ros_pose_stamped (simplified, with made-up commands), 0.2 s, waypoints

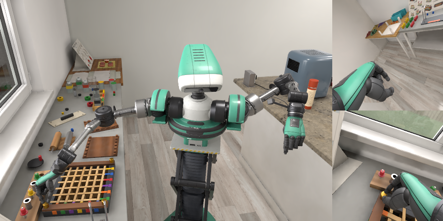R 564 -614 84, 34 10 -94, 27 -96 0, 1, tips 15 35 125, 16 57 127, 6 44 74, -10 40 66, -22 40 60. L 319 397 326, 0 0 -100, -99 16 0, 10, tips 15 -29 124, 15 -64 125, 7 -44 74, -10 -40 66, -22 -39 60. Base. Camera 1313 91 962, -88 -18 -44, -20 98 -1
right_pose: {position: {x: 0.5635, y: -0.6141, z: 0.0838}, orientation: {x: -0.975, y: -0.133, z: -0.177, w: 0.026}}
right_gripper: {position: 0.0008}
right_thumb: {thumb_x: 0.0148, thumb_y: 0.0348, thumb_z: 0.1246}
right_index: {index_x: 0.0157, index_y: 0.0575, index_z: 0.1268}
right_middle: {middle_x: 0.0064, middle_y: 0.0436, middle_z: 0.0740}
right_ring: {ring_x: -0.0097, ring_y: 0.0404, ring_z: 0.0662}
right_little: {little_x: -0.0216, little_y: 0.0395, little_z: 0.0600}
left_pose: {position: {x: 0.3187, y: 0.3970, z: 0.3263}, orientation: {x: -0.650, y: 0.760, z: 0.002, w: 0.001}}
left_gripper: {position: 0.0095}
left_thumb: {thumb_x: 0.0151, thumb_y: -0.0295, thumb_z: 0.1245}
left_index: {index_x: 0.0152, index_y: -0.0642, index_z: 0.1254}
left_middle: {middle_x: 0.0065, middle_y: -0.0437, middle_z: 0.0739}
left_ring: {ring_x: -0.0100, ring_y: -0.0401, ring_z: 0.0660}
left_little: {little_x: -0.0217, little_y: -0.0393, little_z: 0.0596}
base: {forward: 0.0000, left: 0.0000, turn_left: 0.000}

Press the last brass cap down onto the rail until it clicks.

right_pose: {position: {x: 0.5636, y: -0.6141, z: 0.0815}, orientation: {x: -0.975, y: -0.133, z: -0.177, w: 0.027}}
right_gripper: {position: 0.0000}
right_thumb: {thumb_x: 0.0148, thumb_y: 0.0398, thumb_z: 0.1246}
right_index: {index_x: 0.0166, index_y: 0.0505, index_z: 0.1254}
right_middle: {middle_x: 0.0064, middle_y: 0.0436, middle_z: 0.0741}
right_ring: {ring_x: -0.0097, ring_y: 0.0406, ring_z: 0.0657}
right_little: {little_x: -0.0214, little_y: 0.0395, little_z: 0.0601}
left_pose: {position: {x: 0.3189, y: 0.3977, z: 0.3258}, orientation: {x: -0.650, y: 0.760, z: 0.002, w: 0.001}}
left_gripper: {position: 0.0105}
left_thumb: {thumb_x: 0.0150, thumb_y: -0.0291, thumb_z: 0.1248}
left_index: {index_x: 0.0151, index_y: -0.0646, index_z: 0.1254}
left_middle: {middle_x: 0.0065, middle_y: -0.0440, middle_z: 0.0733}
left_ring: {ring_x: -0.0101, ring_y: -0.0402, ring_z: 0.0652}
left_little: {little_x: -0.0215, little_y: -0.0393, little_z: 0.0597}
base: {forward: 0.0001, left: 0.0003, turn_left: 0.000}
